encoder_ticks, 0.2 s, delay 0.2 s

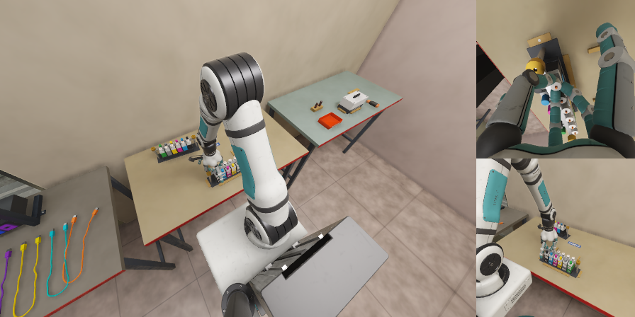R joints -2 26 126 -1 27 75, 473 10 101, 1 -1 -100, 30 -96 1, 12, tips 0 -13 145, 89 -29 145, 9 12 146, -9 11 145, -89 -29 145. Torso joints 785. Base. Camera 0 149 861, 49 -31 -82, -53 -85 0
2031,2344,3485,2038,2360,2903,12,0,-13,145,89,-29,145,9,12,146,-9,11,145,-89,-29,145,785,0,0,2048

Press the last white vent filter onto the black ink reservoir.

2034,2338,3487,2049,2367,2887,15,0,-15,146,91,-29,144,10,14,146,-9,12,145,-90,-29,145,785,0,0,2048
